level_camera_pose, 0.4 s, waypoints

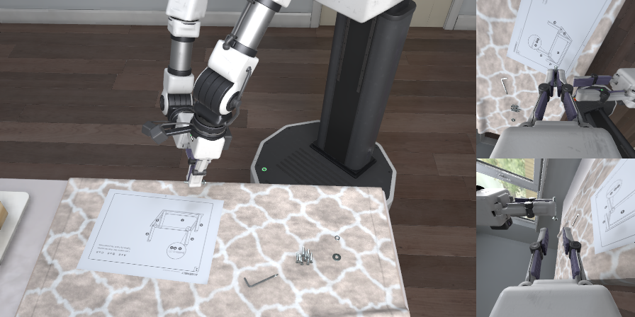R -92 735 660, 34 0 -94, -32 94 -12, 26. L -101 710 599, -27 96 -10, -28 2 96, 4. Camera 1598, -1 74 68, 100 2 0
R477684415534500406468594488026 L475678400473596490472502596004

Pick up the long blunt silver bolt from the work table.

L474678402472596490466500594000
